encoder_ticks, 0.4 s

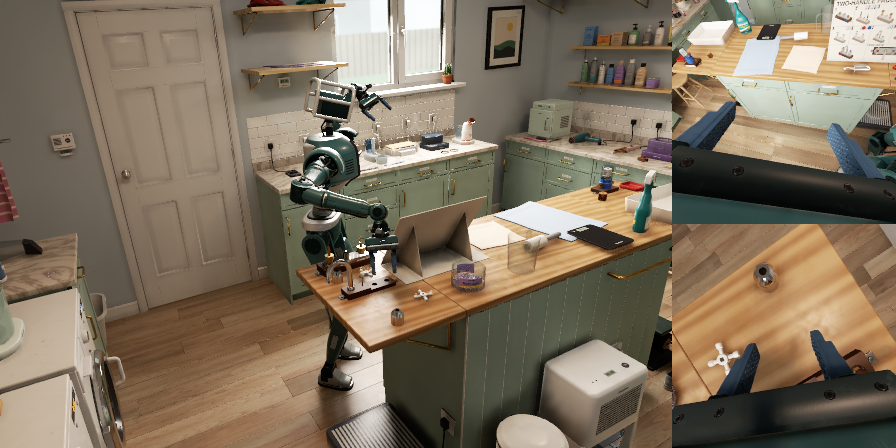R joints 48 93 -59 89 -111 71 73, 377 -657 1012, 13 -39 -91, -94 -34 1, 62. L joints 99 123 -38 113 138 -93 140, 204 431 1379, 73 -37 -57, -63 -69 -36, 110. Torso joints 479. Base. Camera 620 -2129 1811, -25 89 -38, 97 24 -6
2593,3108,1371,3066,781,2851,2879,62,3172,3452,1616,3331,3615,991,3637,110,479,0,0,2048

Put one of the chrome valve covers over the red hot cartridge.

2607,2968,1398,2788,687,2770,2740,62,3172,3452,1616,3331,3615,991,3637,110,479,0,0,2048
